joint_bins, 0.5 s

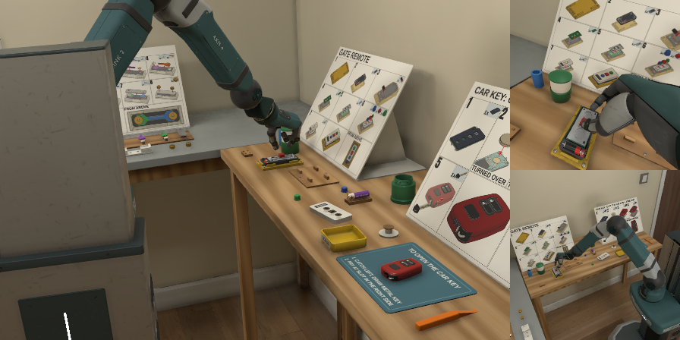R joints 51 36 106 -8 41, 484 -478 58, 48 3 -88, 12 -99 3, 11, tips 15 28 125, 15 65 126, 6 43 73. Torso joints 549. Base. Camera -1026 -207 514, 94 -12 -32, -15 -99 -7

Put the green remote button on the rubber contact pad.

129 124 130 130 128 37 128 128 128 128 128 128 128 128 128 128 128 128 128
